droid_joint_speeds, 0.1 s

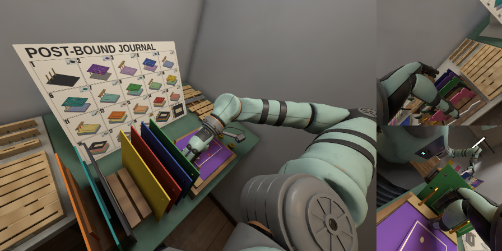R joints 124 126 -121 137 -48 67 77, 317 -252 68, -5 34 -94, 0 94 35, 29, tips 13 19 104, 17 62 105, 3 61 105. L joints 91 105 -31 134 131 -105 92, 430 270 233, 0 0 -100, -100 0 0, 81, tips 13 10 103, 18 -89 104, 3 -90 105. Torso joints 111. Base. Head -44 32. Camera 222 -63 412, 41 -59 -69, -66 -72 22

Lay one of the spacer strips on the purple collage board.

[0.09, 0.16, 0.52, 0.02, 0.02, 0.40, 0.30, 0.63, 0.000, 0.000, 0.000, 0.000, 0.000, 0.000, 0.000, 0.000, 0.000, 0.00, 0.00, 0.00, 0.00, 0.00, 0.00, 0.00, 0.00, 0.000, 0.000, 0.000, 0.000, 0.000, 0.000, 0.000, 0.000, 0.000, 0.000, 0.000, 0.000, 0.00, 0.00, 0.00]
